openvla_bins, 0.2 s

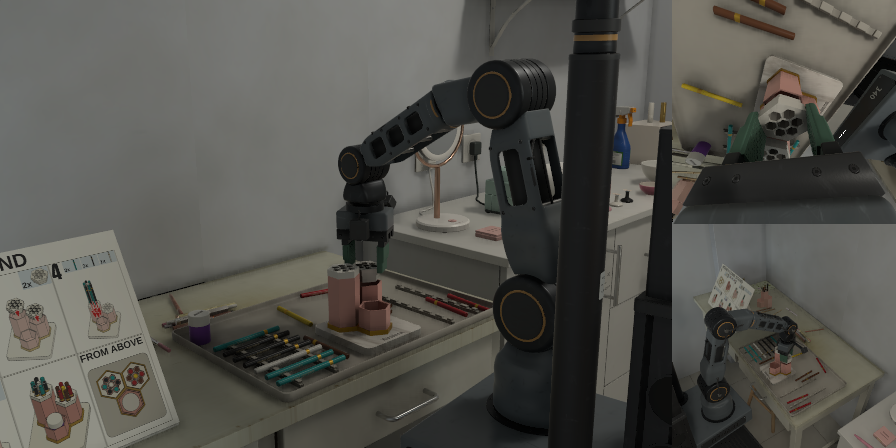R 56 72 1360, 3 97 25, 95 5 -31, 50. Base. Camera 537, -2 -97 -25

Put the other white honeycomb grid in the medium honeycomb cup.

128 133 129 128 130 128 115 128 128 128
